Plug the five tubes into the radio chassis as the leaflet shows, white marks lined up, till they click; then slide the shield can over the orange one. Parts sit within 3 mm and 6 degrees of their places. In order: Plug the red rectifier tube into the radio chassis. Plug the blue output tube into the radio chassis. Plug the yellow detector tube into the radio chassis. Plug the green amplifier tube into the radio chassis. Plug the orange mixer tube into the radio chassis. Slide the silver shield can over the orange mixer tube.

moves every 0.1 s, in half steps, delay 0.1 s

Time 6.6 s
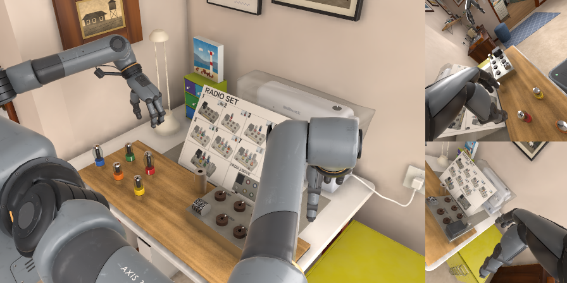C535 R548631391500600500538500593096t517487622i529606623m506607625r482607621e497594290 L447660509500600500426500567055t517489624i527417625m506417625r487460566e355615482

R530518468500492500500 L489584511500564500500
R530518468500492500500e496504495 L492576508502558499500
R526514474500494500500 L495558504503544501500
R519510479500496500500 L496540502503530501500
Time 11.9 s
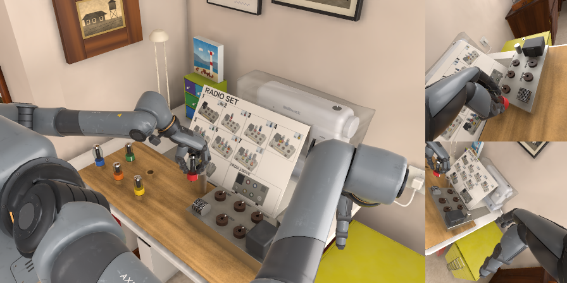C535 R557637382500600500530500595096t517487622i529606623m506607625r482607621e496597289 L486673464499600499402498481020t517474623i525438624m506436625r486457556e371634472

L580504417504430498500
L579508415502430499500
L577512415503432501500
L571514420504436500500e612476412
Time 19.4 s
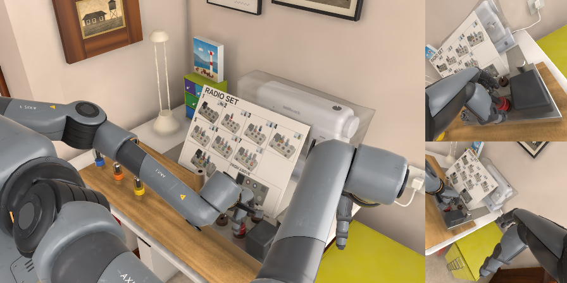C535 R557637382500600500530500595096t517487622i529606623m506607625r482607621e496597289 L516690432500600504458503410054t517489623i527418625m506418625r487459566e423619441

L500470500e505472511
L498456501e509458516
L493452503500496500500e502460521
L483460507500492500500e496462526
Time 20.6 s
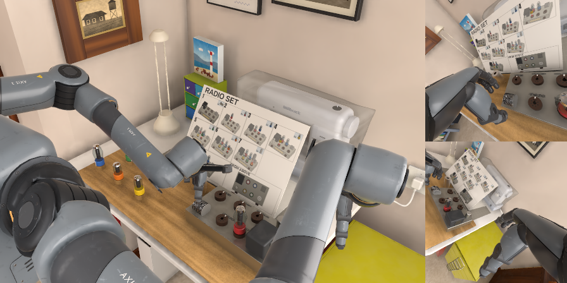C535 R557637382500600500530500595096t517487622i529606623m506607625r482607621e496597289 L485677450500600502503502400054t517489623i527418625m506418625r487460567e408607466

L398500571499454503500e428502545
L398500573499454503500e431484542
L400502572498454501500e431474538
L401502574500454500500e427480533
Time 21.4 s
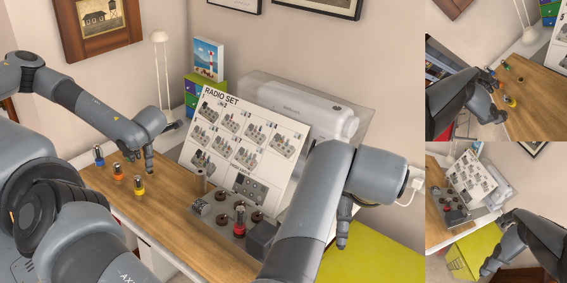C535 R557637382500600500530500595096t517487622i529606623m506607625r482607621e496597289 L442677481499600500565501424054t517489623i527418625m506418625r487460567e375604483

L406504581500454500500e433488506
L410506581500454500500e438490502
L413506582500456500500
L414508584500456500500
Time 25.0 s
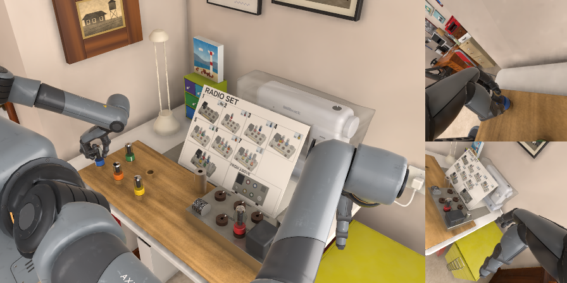C535 R557637382500600500530500595096t517487622i529606623m506607625r482607621e496597289 L398702524500600500600499495022t517475623i525436624m506436624r487459561e354612482

Lt504470489m500515493r500499497
hold
L500498500
L500492500r500499498
L500484500
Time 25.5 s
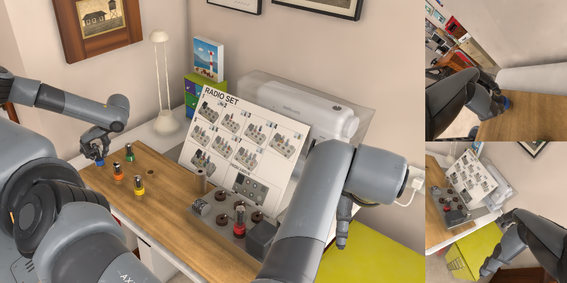C535 R557637382500600500530500595096t517487622i529606623m506607625r482607621e496597289 L398702524500600500600500495022t517475623i525436624m506436624r487458558e354612482

L500476500
L500468500500504500500e493476503
L503460497500514500500
L510454492500524500500
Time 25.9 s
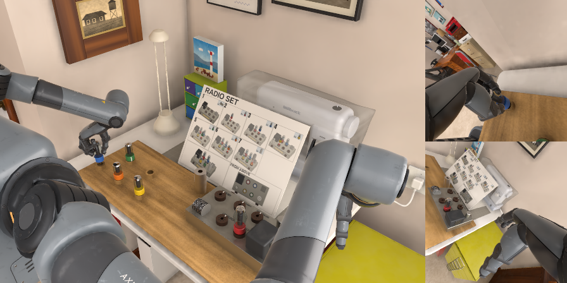C535 R557636382500600500530500595096t517487622i529606623m506607625r482607621e496597289 L398697524501600500600499494022t517475623i525436624m506436624r486458556e353609483

L525446481500538500500
L539438468500548500500
L558438456501558502500
L571444446501564502500
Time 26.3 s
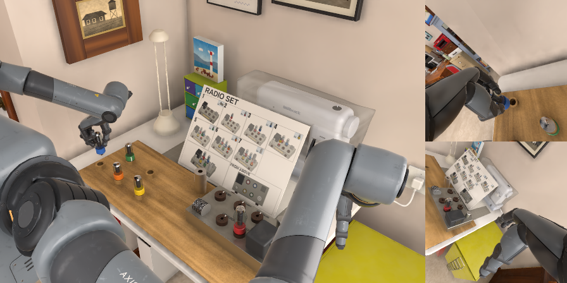C535 R557637382500600500530500595096t517487622i529606623m506607625r482607621e496597289 L403685520501600500595499468022t517474623i525436624m506436624r486458556e348602483

L579454441500566500500e515474505
L582460437500566500500e517476504
L584466437500566500500e526484504
L584470437500566500500e528490504
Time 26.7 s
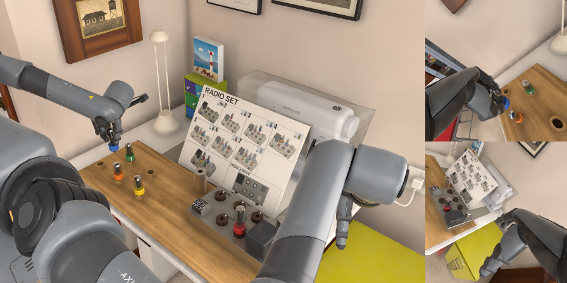C535 R557637382500600500530500595096t517487622i529606623m506607625r482607621e496596289 L420674508500600500568500426022t517474623i525436624m506436624r486458556e351597484

L584474437500566500500e529490503
L584476437499566498500e532490504
L586480436499566498500e533492501
L585482434500566500500e538494502
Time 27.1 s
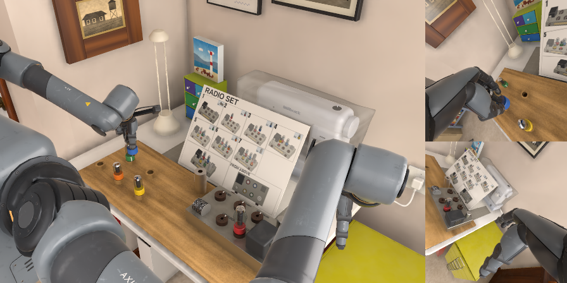C535 R557637382500600500530500595096t517487622i529606623m506607625r482607621e496597289 L438668494500600500524500403022t517474623i525436624m506436624r486458556e358594485

L587484433500566500500e541494500
L588488435497566499500e539494501
L588488435497564499500e542494497
L586492436499564498500e542498497
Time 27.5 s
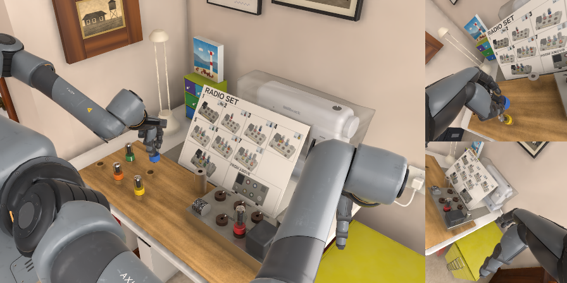C535 R557636382500600500530500595096t517487622i529606623m506607625r482607621e496597289 L457665479500600500474500404022t517474623i525436624m506436624r486458556e367593485

L586496436499566498500e543498495
L588498435499566498500e547500493
L589500434499566498500e553502491
L588506435499566498500e556504488
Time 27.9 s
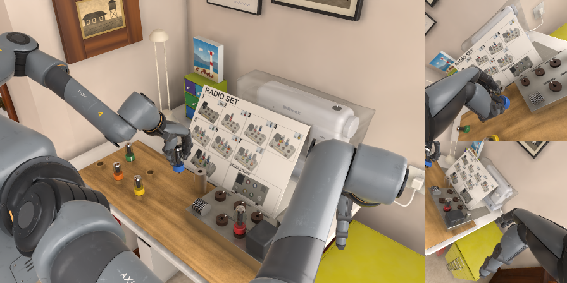C535 R557637382500600500530500595096t517487622i529606623m506607625r482607621e496597289 L476664464499600500431500428022t517474623i525436624m506436624r486458556e377592483

L588514437499566498500e559506482
L585526438499564498500e562512476
Re500498500 L575538447497562497500e555516475
L560546457497554497500e550516475
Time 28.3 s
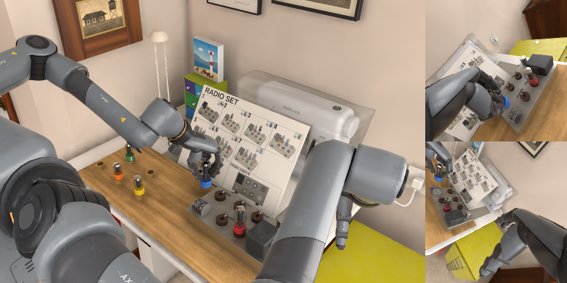C535 R557637382500600500530500595096t517487622i529606623m506607625r482607621e496598289 L495667450499600501405500470022t517474623i525436624m506436624r486458556e391594479

L537544476499540498500
L517540489499528498500
L507528497499518498500
L501524502499510498500
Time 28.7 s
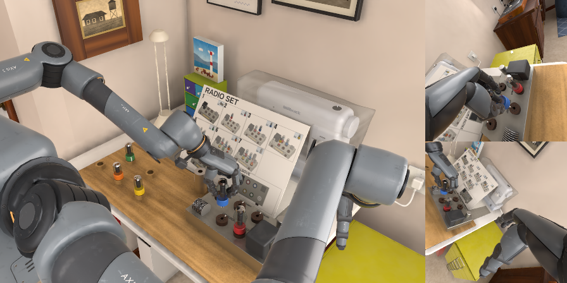C535 R557637382500600500530500595096t517487622i529606623m506607625r482607621e496597289 L504677443500600500400500503022t517474623i525436624m506436624r486458556e399596474

L499516503
L500510500
L500506500
hold
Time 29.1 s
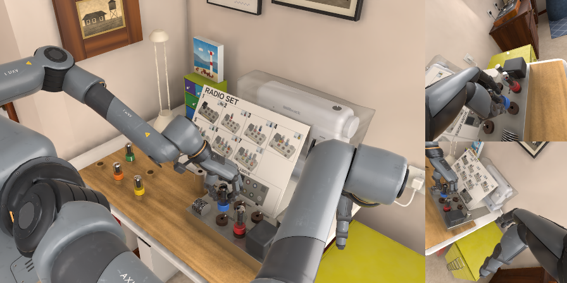C535 R557637382500600500530500595096t517487622i529606623m506607625r482607621e496597289 L504681443501600500400501507022t517474623i525436624m506436624r486458556e400599474

hold
hold
hold
L497510499
L494522500499498503500
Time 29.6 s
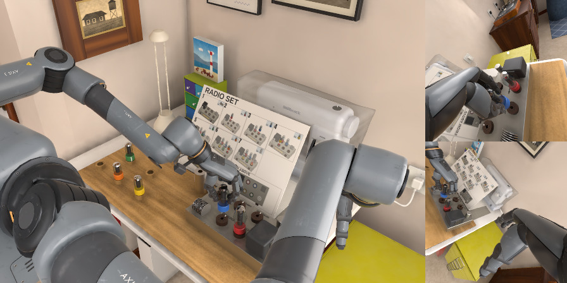C535 R557637382500600500530500595096t517487622i529606623m506607625r482607621e496597289 L504681443501600500400501507022t517474623i525436624m506436624r486458556e400599474

L496528500
L497526499500500500500
L499520498
L498514501
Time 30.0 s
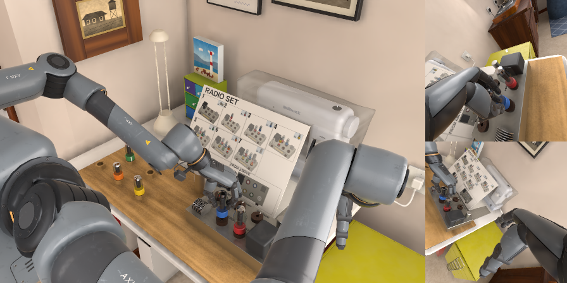C535 R557637382500600500530500595096t517487622i529606623m506607625r482607621e496597289 L503687443500600500400500507022t517474623i525436624m506436624r486458556e400603473

L498510501
L500510500
hold
hold
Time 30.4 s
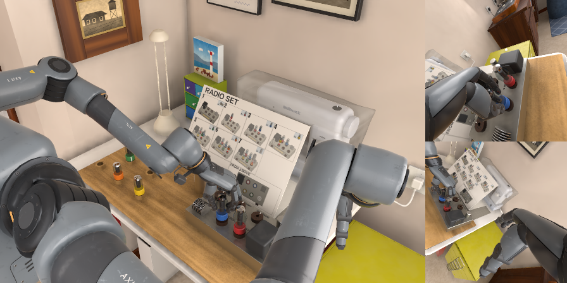C535 R557637382500600500530500595096t517487622i529606623m506607625r482607621e496597289 L503689443500600500400500507022t517474623i525436624m506436624r486458556e400605473

hold
L498502501t505470490
L498506501
L500510500
L500512500
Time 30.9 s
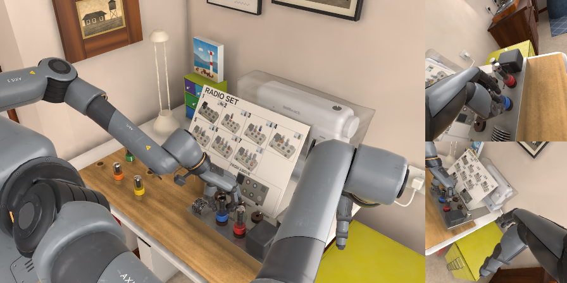C535 R557637382500600500530500595096t517487622i529606623m506607625r482607621e496597289 L503690443500600500400500507022t518475623i525435624m506437624r486458556e400605472

L500516500
L500520500
L498524501
L498528501
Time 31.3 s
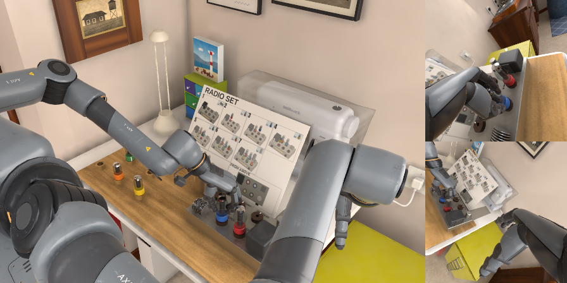C535 R557636381500600500530500595096t517487622i529606623m506607625r482607621e496597289 L503690443501600500400501507021t518474623i525436624m506437624r486458556e400606472

L499530503t502470489m500514494
L503502501
L501500502
hold
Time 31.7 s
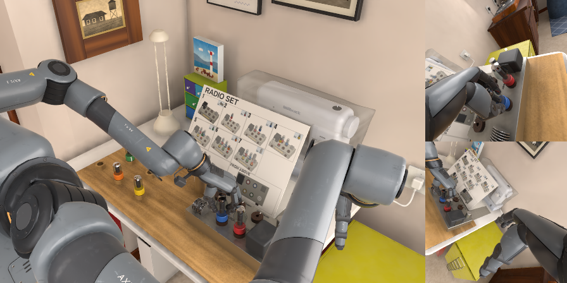C535 R557637381500600500530500595096t517487622i529606623m506607625r482607621e496597289 L503691443500600500400500506021t518475623i525436624m506438623r486458556e400606472

hold
hold
hold
L498498501
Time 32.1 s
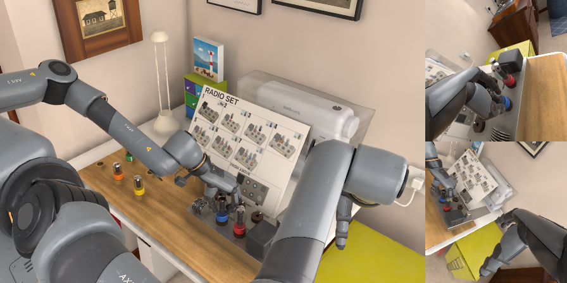C535 R557636381500600500530500595096t517487622i529606623m506607625r482607621e496597289 L503691443500600500400500506021t518475623i525437624m506438623r486458556e400607472

L498494501
hold
hold
L498494501
hold
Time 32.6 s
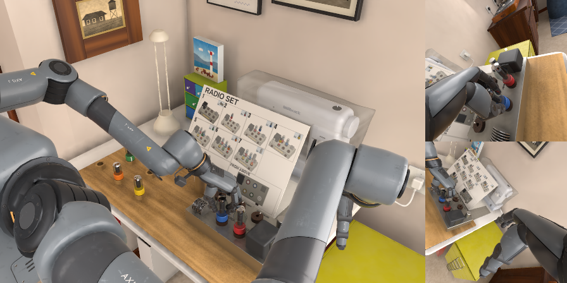C535 R557637382500600500530500595096t517487622i529606623m506607625r482607621e496597289 L503690443500600500400500507021t518475623i525436624m506438624r486458556e400606472

L498498501
hold
hold
hold
L498500501
hold
hold
hold
L500500500500500500500
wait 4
L498498501t501482495i499508497m500508497
L498496501t500498500i500501500m500501500
L498494501t500501500i500499500m500499500
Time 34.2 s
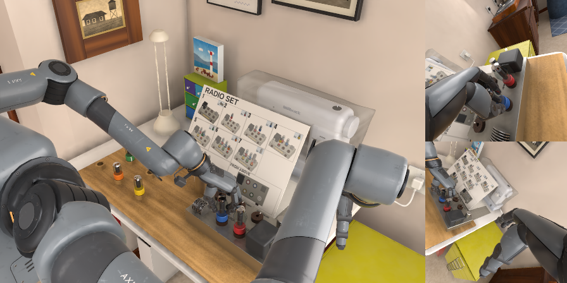C535 R557637382500600500530500595096t517487622i529606623m506607625r482607621e496597289 L503690443500600500400500506022t518475623i525436624m506437624r486458556e400607472

Lt500501500i500499500m500499500
Lt500501500i500499500m500499500
Lt500502500i500498500m500498500
Lt500507500i501492500m500491500r500501503
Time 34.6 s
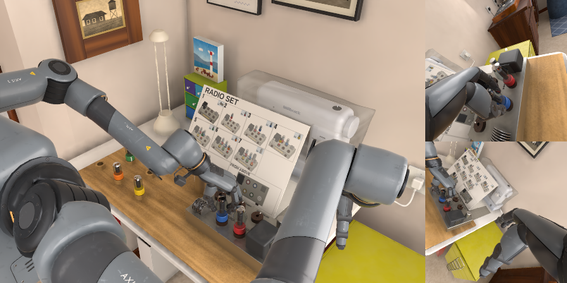C535 R557637382500600500530500595096t517487622i529606623m506607625r482607621e496597289 L503690443500600500400500506027t518478624i525433625m506435624r486458556e400606472

Lt499509499i501486499m500485499r500501505
Lt499506500i501490500m500489500r500501505
Lr500501506
Lr500501505
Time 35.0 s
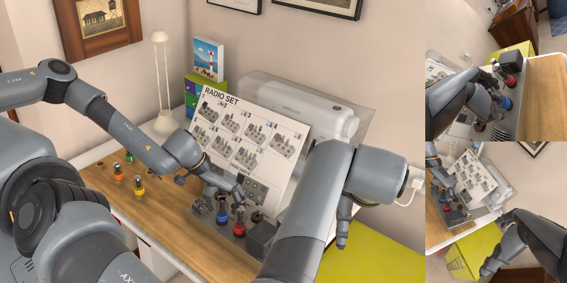C535 R557637382500600500530500595096t517487622i529606623m506607625r482607621e496597289 L503690443500600500400500506048t517486623i526421625m506421624r487459561e400606472

Li500501500r500501504
L500496500t500499500
L500488500r500500501
L500474500
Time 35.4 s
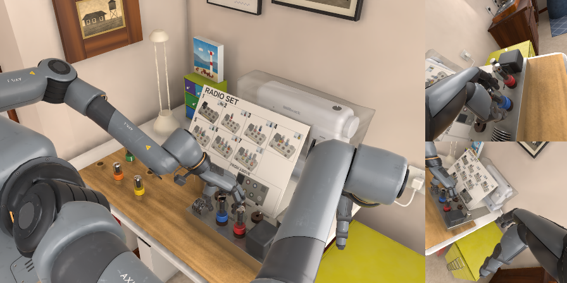C535 R557637382500600500530500595096t517487622i529606623m506607625r482607621e496597289 L503689443500600500400500506047t517485624i526421625m506421624r487460566e400606473

L500456500
L497444499500496500500
L494438502500486500500
L480438510501472502500e482470514
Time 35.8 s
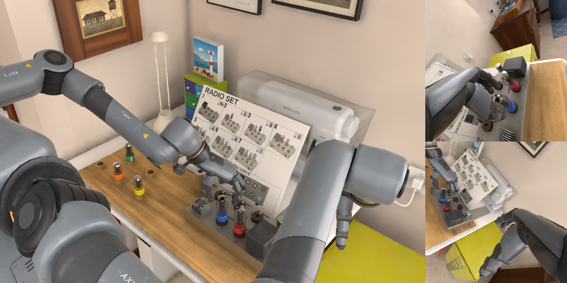C535 R557637382500600500530500595096t517487622i529606623m506607625r482607621e496597289 L503679443500600500400500504047t517485624i526422625m506421624r487460566e399601474

L461438525500460500500e462470523
L435452541500448500500e443478528
L409478558498440501500
L394502568498436501500
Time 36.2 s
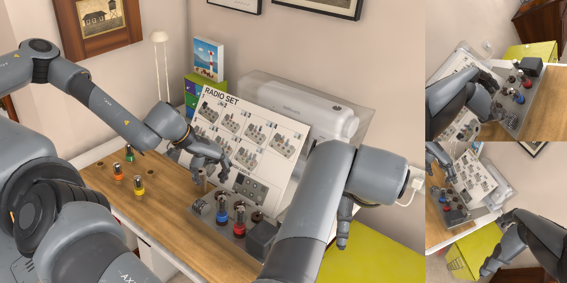C535 R557637382500600500530500595096t517487622i529606623m506607625r482607621e496597289 L492668450501600500404501471047t517485624i526422625m506421624r487460566e390595479

L392520569501436502500
L396530568501436502500e432514513
L396538568501434502500e438514508
L397542565501436502500e443518504
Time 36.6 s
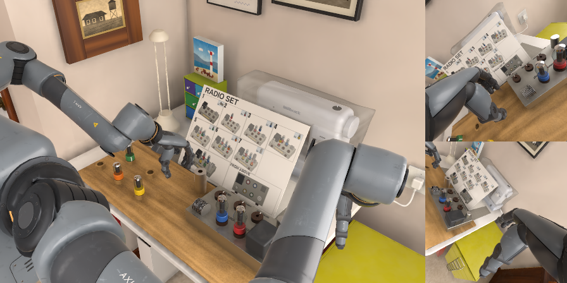C535 R557637382500600500530500595096t517487622i529606623m506607625r482607621e496597289 L470672465501600500429501430047t517485624i526422625m506421624r487460566e373598484

L397548565501436502500
L401548563501436502500
L409548558501442502500
L426544546501452502500e468518496
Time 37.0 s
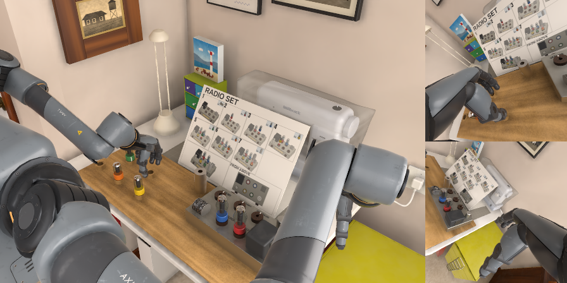C535 R557636382500600500530500595096t517487622i529606623m506607625r482607621e496597289 L449681479501600500469500405047t517485624i526422625m506421624r487460566e360603484

L449534532501464502500e481512497
L469524519501476502500e493508499
L484518509
L493510505499496503500
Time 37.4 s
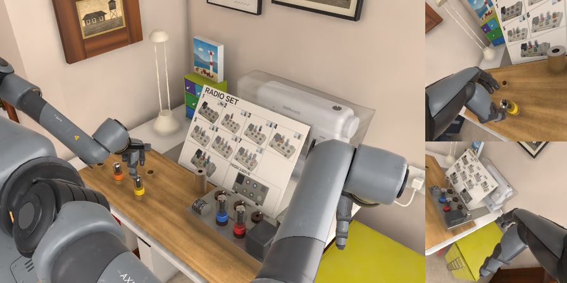C535 R557637382500600500530500595096t517487622i529606623m506607625r482607621e496597289 L439688485500600500493500400047t517485624i526422625m506421624r487460566e355606483

L498506501
L500504500500500500500
hold
hold
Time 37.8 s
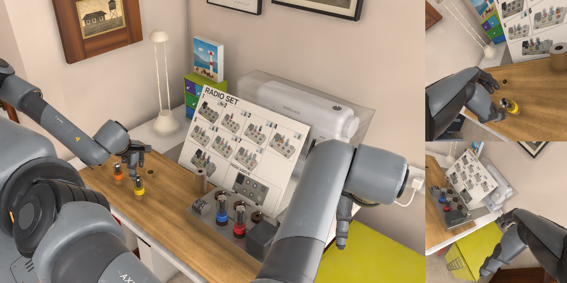C535 R557637382500600500530500595096t517487622i529606623m506607625r482607621e496597289 L438689485500600500493500400047t517485624i526422625m506421624r487460566e355607483

hold
L502514499t500495500i500505500m500505500
L506530498
L505544496i500505500m500505500
L502550499t500496500i500505500m500505500
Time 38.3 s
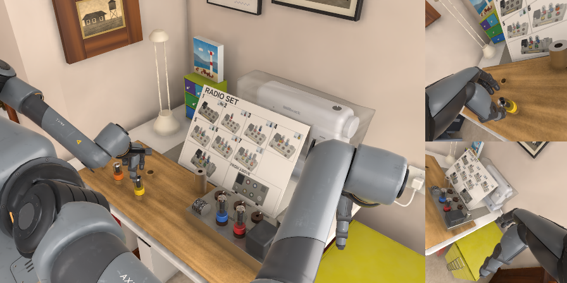C535 R557637382500600500530500595096t517487622i529606623m506607625r482607621e496597289 L439692485500600500493500400040t517482624i526425625m506425624r487460566e356609483

L500542500i500505500m500505500
L498528501t500496500i500505500m500505500
L499514498t500496500i500505500m500505500
Lt500496500i500505500m500505500
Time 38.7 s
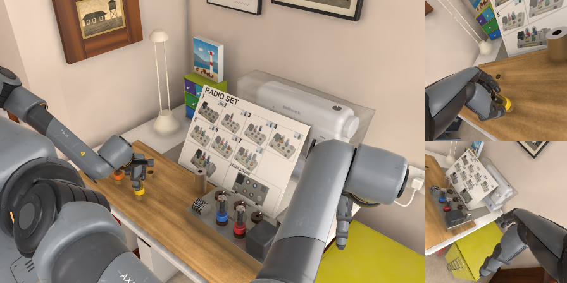C535 R557637382500600500530500595096t517487622i529606623m506607625r482607621e496597289 L439701485500600500493500400030t517478624i526431625m506431624r487460566e358614482

L500500500t500496500i500505500m500505500
Lt499496500i500505500m500505500
Lt499500500i499505500m500505500
Lt500494499i500503499m500502499
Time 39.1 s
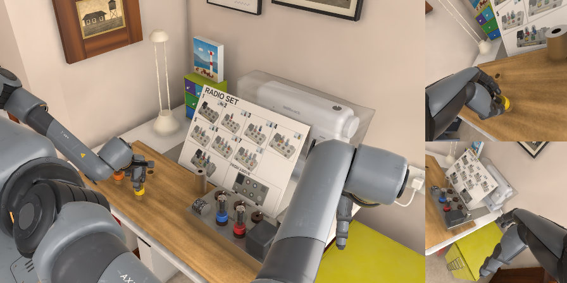C535 R557637382500600500530500595096t517487622i529606623m506607625r482607621e496597289 L439701485500600500493500400021t517474624i525436625m506436625r487460566e358615482

Lt502481495i499508497m500507497r500500498
Lt504469489i499512495m500511494r500500497
Lt504468487i499515494m500514493
Lt503471490i499515495m500514494r500500497
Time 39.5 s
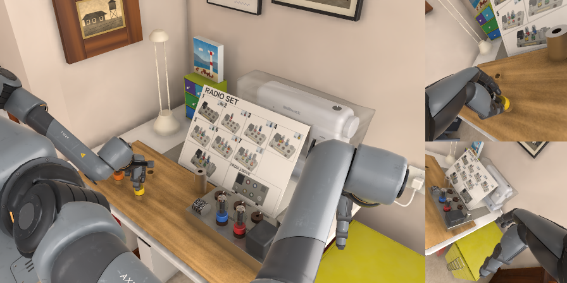C535 R557637382500600500530500595096t517487622i529606623m506607625r482607621e496597289 L439701485500600500493500400018t517472623i525438624m506437624r487460565e358615482

Lt502478493i499512496m500512495r500500497
hold
Lt503478493r500500497
hold
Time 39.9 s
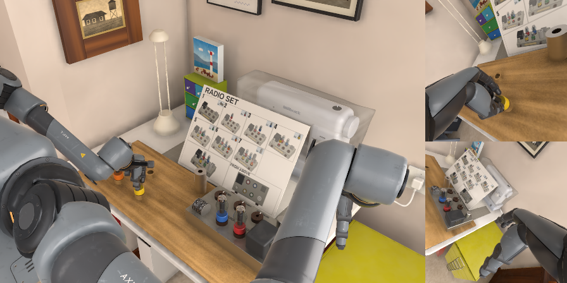C535 R557637382500600500530500595096t517487622i529606623m506607625r482607621e496597289 L439701485500600500493500400017t517472623i525438624m506437624r487460561e358615482

L500498500
L500492500r500499498e501492502
L500484500e497486503
L500474500e495482504
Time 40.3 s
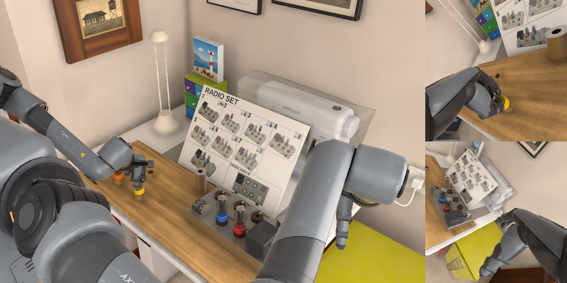C535 R557637382500600500530500595096t517487622i529606623m506607625r482607621e496597289 L439701485500600500493500400018t517472623i525438624m506437624r487460559e358614482

L502464499500504500500r500499499e493478505
L510450498500512500500e490470506
L522440495500522500500e494464507
L553434486500534500500e514464507
